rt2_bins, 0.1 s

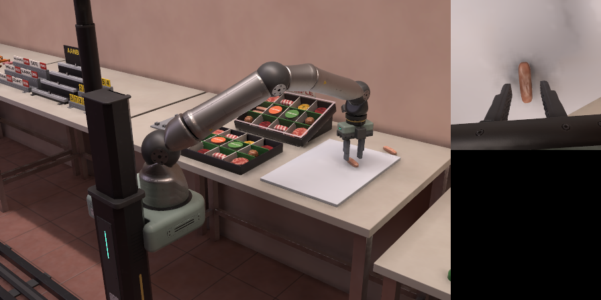R 623 -303 46, 0 0 -100, 87 -50 0, 40. Base. Camera -831 -1109 762, 66 64 -39, 69 -72 -3

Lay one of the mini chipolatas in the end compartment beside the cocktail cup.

0 128 129 128 128 128 128 179 128 128 128
